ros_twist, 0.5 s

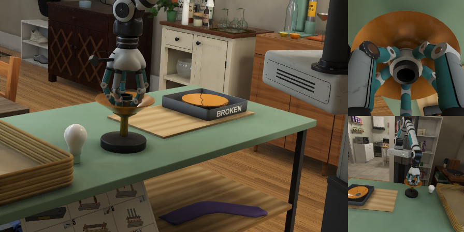R 494 443 134, 0 0 -100, 72 -69 0, 46, tips 0 -30 147, 29 -9 146, 19 25 146, -19 25 147, -30 -9 146. Camera -991 922 554, 88 -37 -28, -37 -93 7

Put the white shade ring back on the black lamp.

twist: {linear: {x: 0.002, y: 0.000, z: -0.001}, angular: {x: 0.01, y: 0.00, z: -1.94}}
gripper: {position: 0.031}
thumb: {thumb_x: 0.000, thumb_y: 0.000, thumb_z: 0.000}
index: {index_x: 0.000, index_y: 0.000, index_z: 0.000}
middle: {middle_x: 0.000, middle_y: 0.000, middle_z: 0.000}
ring: {ring_x: 0.000, ring_y: 0.000, ring_z: 0.000}
little: {little_x: 0.000, little_y: 0.000, little_z: 0.000}
